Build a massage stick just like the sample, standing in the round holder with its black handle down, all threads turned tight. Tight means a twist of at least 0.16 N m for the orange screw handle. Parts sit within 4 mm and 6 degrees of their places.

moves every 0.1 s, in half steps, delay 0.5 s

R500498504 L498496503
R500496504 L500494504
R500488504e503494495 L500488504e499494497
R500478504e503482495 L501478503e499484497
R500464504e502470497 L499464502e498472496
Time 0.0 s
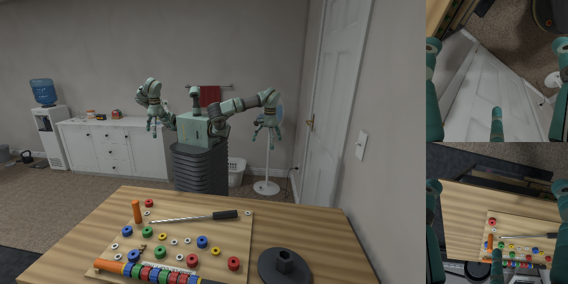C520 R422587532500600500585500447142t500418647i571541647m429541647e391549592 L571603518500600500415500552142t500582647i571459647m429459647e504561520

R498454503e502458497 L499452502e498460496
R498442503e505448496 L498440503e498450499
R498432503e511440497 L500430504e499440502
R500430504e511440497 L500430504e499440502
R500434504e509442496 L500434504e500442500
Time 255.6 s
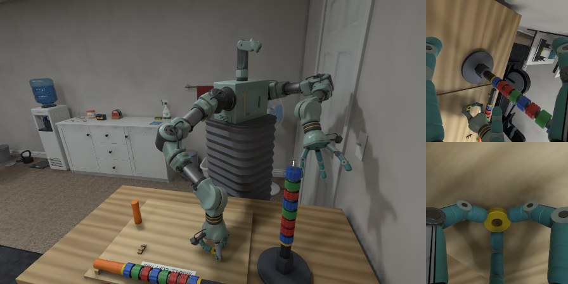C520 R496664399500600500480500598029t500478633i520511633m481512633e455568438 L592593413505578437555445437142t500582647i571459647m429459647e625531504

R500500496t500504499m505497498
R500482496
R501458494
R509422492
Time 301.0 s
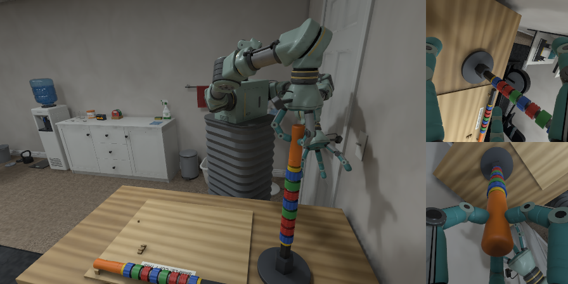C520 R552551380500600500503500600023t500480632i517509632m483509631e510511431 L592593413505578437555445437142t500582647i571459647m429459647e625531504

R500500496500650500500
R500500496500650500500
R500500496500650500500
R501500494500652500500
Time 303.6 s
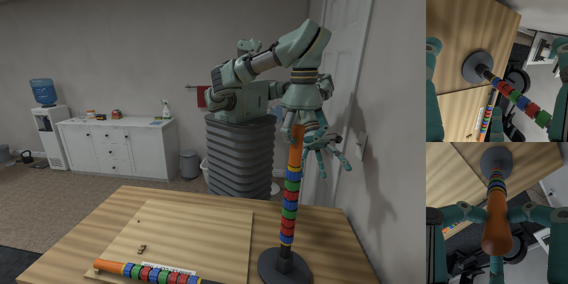C520 R552551380500600499524499403029t500477632i520511632m481510632e509516429 L592593413505578437555445437142t500582647i571459647m429459647e625531504

R500500493500350500500
R501502494500350500500
R500502493500350500500
R501502494502350501500
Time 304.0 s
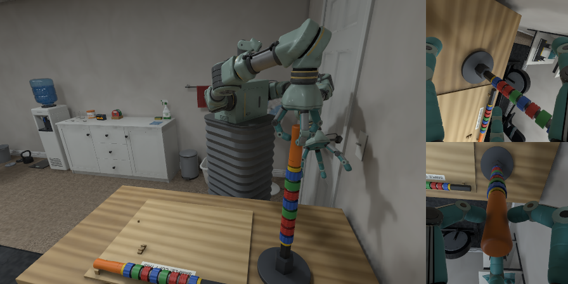C520 R552551380500600499588500453031t500476632i521511632m480511632e509514429 L592593413505578437555445437142t500582647i571459647m429459647e625531504

R501500494502350501500t500499501
R501502494500350500500
R501502494500350500500
R501502494500350500500
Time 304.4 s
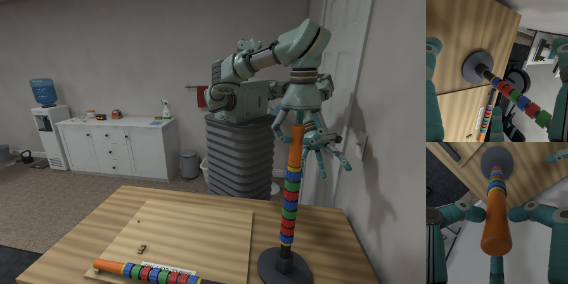C520 R552551380501600499598499521032t500476632i521512632m480512632e509513430 L591593413505578437555445437142t500582647i571459647m429459647e625531504

R500500493500350500500
R500500493500350500500
R501500494500348500500
R501502494500348500500
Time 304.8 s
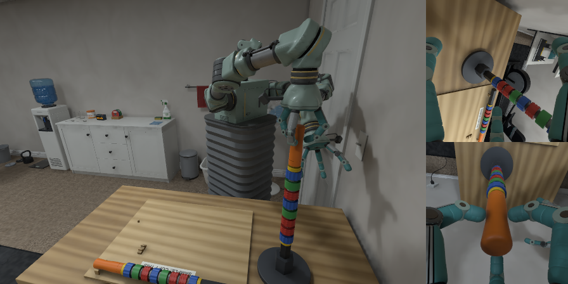C520 R552551380501600500545499589032t500475633i521512632m480512632e509511431 L592593413505578437555445437142t500582647i571459647m429459647e625531504

R501502494500348500500
R500502493500350500500
R500502493500350500500
R500502493500350500500
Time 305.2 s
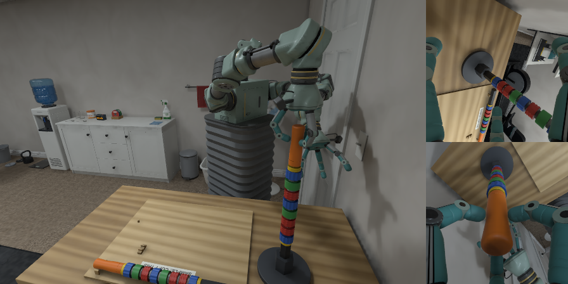C520 R552551380500600500477500597032t500475633i521512632m480512632e510510431 L591593413505578437555445437142t500582647i571459647m429459647e625531504

R501500494500354500500t500505500i497498501m503498501
R501500494500370500500t500506500i496498501m504498501
R501500494500394500500i496498500m504498500
R501502494500432500500t500501500i495497500
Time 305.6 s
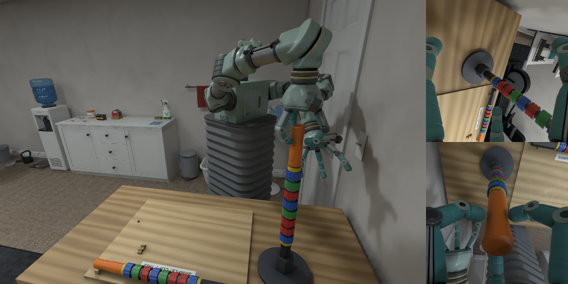C520 R552551380500600500414500550032t500475633i521512632m480512632e510509432 L592593413505578437555445437142t500582647i571459647m429459647e625531504

R501502494500470500500t500501498i496497497m504498497
R500502493502512501500t500505496i492495494m508496495
R500502493502550501500t500508495i490493492m512495493
R501502494500588500500t500507496
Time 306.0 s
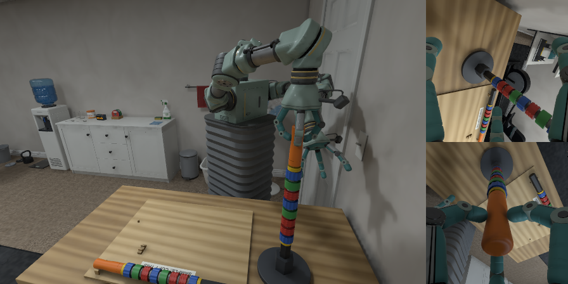C520 R552551380500600500405500468026t500480633i519511633m482510633e510508432 L591593413505578437555445437142t500582647i571459647m429459647e625531504

R501500494500618500500
R501500494500638500500
R500500493500646500500m509495494
R501500494500650500500
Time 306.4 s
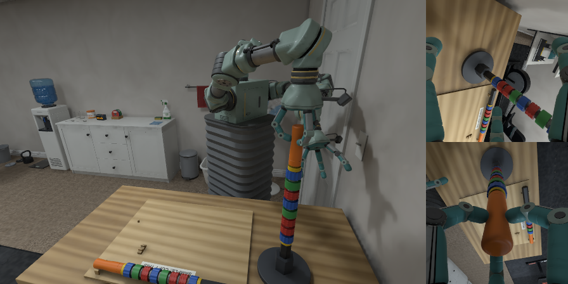C520 R552551380500600500413500451024t500480632i517510633m482509632e510508432 L591593413505578437555445437142t500582647i571459647m429459647e625531504

R501500494500650500500
R500500496500650500500
R500500496500650500500e490504497
R499500495500650500500
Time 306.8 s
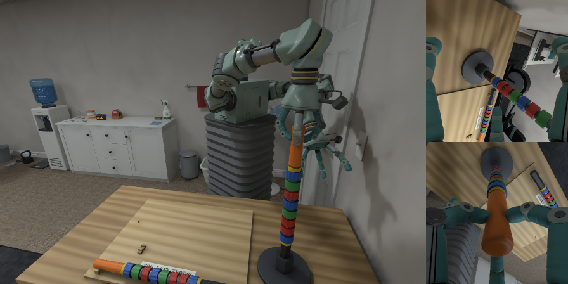C520 R552551380500600500400500501023t500480632i518509632m484509632e510509432 L591593413505578437555445437142t500582647i571459647m429459647e625531504

R501500494501650498500
R500500493500650500500
R501500494500650500500
R500500496500650500500
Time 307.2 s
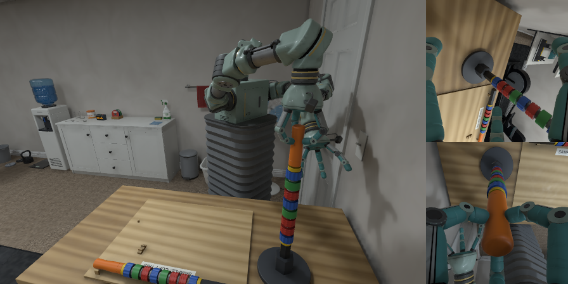C520 R552551380500600500438500579023t500480632i518509632m484509632e510510431 L592593413505578437555445437142t500582647i571459647m429459647e625531504

R500500496500650500500
R500500496501650498500
R500500496500650500500
R501500494500650500500
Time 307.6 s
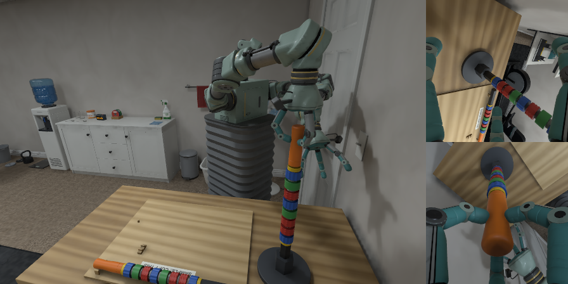C520 R552551380500600500513500599023t500480632i518509632m484509632e509511430 L592593413505578437555445437142t500582647i571459647m429459647e625531504

R501500494500650500500
R501500494500650500500
R501500494500650500500
R500500496500650500500
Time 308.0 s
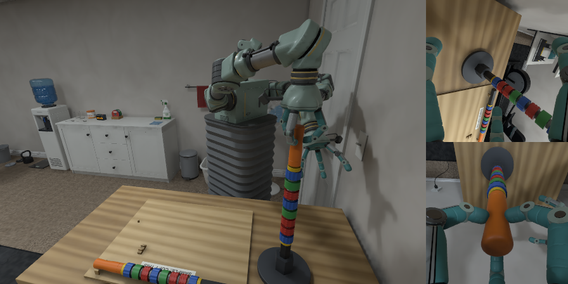C520 R552551380500600500580500560023t500480632i518509632m484509632e508513430 L592593413505578437555445437142t500582647i571459647m429459647e625531504

R500500496500650500500i489495493m509494494
R500500496498650499500
R501500494498646499500
R501500494498630499500
